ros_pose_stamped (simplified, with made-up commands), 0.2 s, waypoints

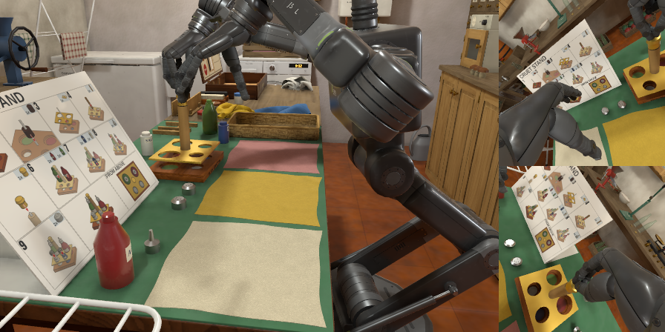R 506 74 213, 1 1 -100, 90 43 1, 0, tips 15 43 123, 24 48 125, 7 49 124, -10 43 56, -22 42 51. L 413 295 237, 0 0 -100, -100 0 0, 96, tips 15 12 123, 21 -106 124, 4 -106 125, -13 -107 122, -28 -104 102. Base. Camera 364 1066 385, -2 -93 -36, -100 3 0
right_pose: {position: {x: 0.5063, y: 0.0740, z: 0.2134}, orientation: {x: 0.535, y: 0.845, z: 0.007, w: 0.002}}
right_gripper: {position: 0.0000}
right_thumb: {thumb_x: 0.0150, thumb_y: 0.0433, thumb_z: 0.1234}
right_index: {index_x: 0.0243, index_y: 0.0484, index_z: 0.1246}
right_middle: {middle_x: 0.0068, middle_y: 0.0486, middle_z: 0.1238}
right_ring: {ring_x: -0.0100, ring_y: 0.0432, ring_z: 0.0562}
right_little: {little_x: -0.0218, little_y: 0.0417, little_z: 0.0511}
left_pose: {position: {x: 0.4126, y: 0.2951, z: 0.2372}, orientation: {x: 0.707, y: -0.707, z: 0.001, w: 0.001}}
left_gripper: {position: 0.0960}
left_thumb: {thumb_x: 0.0151, thumb_y: 0.0120, thumb_z: 0.1231}
left_index: {index_x: 0.0211, index_y: -0.1057, index_z: 0.1242}
left_middle: {middle_x: 0.0040, middle_y: -0.1062, middle_z: 0.1253}
left_ring: {ring_x: -0.0125, ring_y: -0.1069, ring_z: 0.1215}
left_little: {little_x: -0.0281, little_y: -0.1044, little_z: 0.1022}
base: {forward: 0.0000, left: 0.0000, turn_left: 0.000}

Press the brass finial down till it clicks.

right_pose: {position: {x: 0.5086, y: 0.0742, z: 0.2118}, orientation: {x: 0.535, y: 0.845, z: 0.002, w: -0.003}}
right_thumb: {thumb_x: 0.0178, thumb_y: 0.0621, thumb_z: 0.1152}
right_index: {index_x: 0.0203, index_y: 0.0396, index_z: 0.1204}
right_middle: {middle_x: 0.0051, middle_y: 0.0404, middle_z: 0.1194}
right_ring: {ring_x: -0.0101, ring_y: 0.0425, ring_z: 0.0570}
right_little: {little_x: -0.0215, little_y: 0.0417, little_z: 0.0510}
left_pose: {position: {x: 0.4155, y: 0.2957, z: 0.2361}, orientation: {x: 0.707, y: -0.707, z: 0.000, w: 0.001}}
